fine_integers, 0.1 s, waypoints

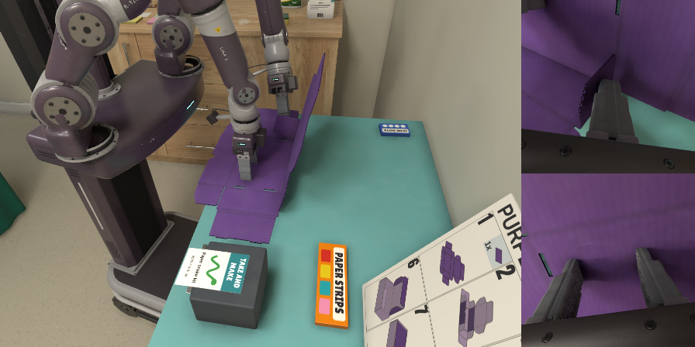R 334 19 15, 0 0 -100, -18 98 0, 60. L 365 203 53, 29 -46 -84, -6 87 -50, 0. Base. Camera 648 -602 599, -31 68 -66, 92 38 -4
33426,1943,1479,2867,-31280,19,5984,36540,20290,5316,-1866,27720,-7239,0,0,0,0

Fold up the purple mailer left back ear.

33423,1931,734,2841,-31262,46,6000,38081,16453,5821,-2225,28359,-4889,50,-2,9,4
